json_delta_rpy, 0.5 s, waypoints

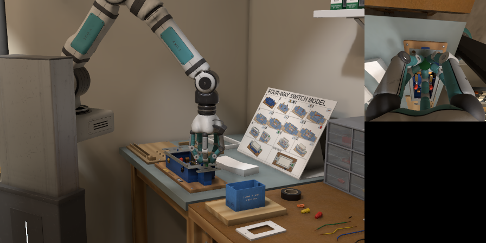R 207 -452 91, 0 0 -100, -7 100 0, 21, tips 0 -19 146, 18 -6 146, 11 14 146, -11 14 146, -18 -6 146. Base. Camera -1103 -1153 521, 84 51 -20, 52 -86 -1

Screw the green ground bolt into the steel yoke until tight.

{"arm": {"position": {"x": 1.0, "y": 2.1, "z": 0.3}, "rotation": {"roll": 0.0, "pitch": 0.0, "yaw": -0.1}, "grip": 0.04, "thumb": {"thumb_x": 0.0, "thumb_y": 10.5, "thumb_z": -5.5}, "index": {"index_x": -13.1, "index_y": 5.2, "index_z": -7.9}, "middle": {"middle_x": -12.1, "middle_y": -14.8, "middle_z": -10.9}, "ring": {"ring_x": 11.7, "ring_y": -13.1, "ring_z": -9.9}, "little": {"little_x": 15.6, "little_y": 6.1, "little_z": -9.3}}, "base": {"forward": -0.1, "left": -0.1, "turn_left": 0.0}}
